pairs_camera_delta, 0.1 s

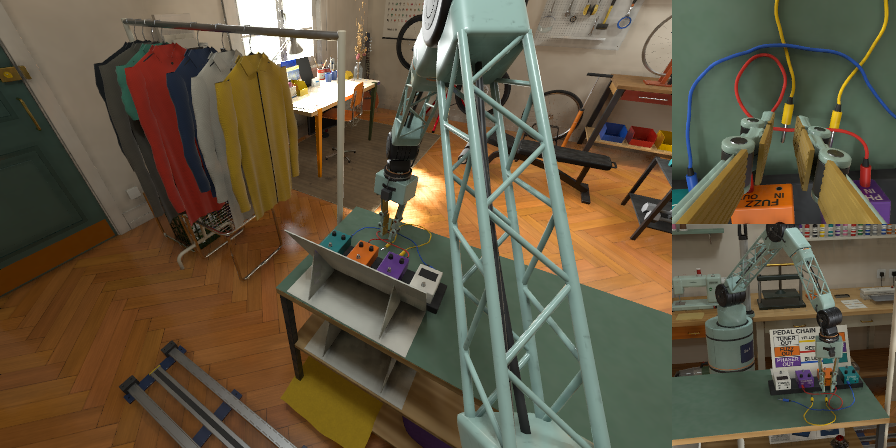R 198 28 1088, -1 79 61, 73 43 -54, 25. Base. Camera 777, 0 -78 -62

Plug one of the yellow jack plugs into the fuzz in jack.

position x=+9 y=+6 z=+10 rotation rx=+0.5 ry=+1.5 rz=+0.5 | base forward=+0 left=+0 turn_left=+0.0
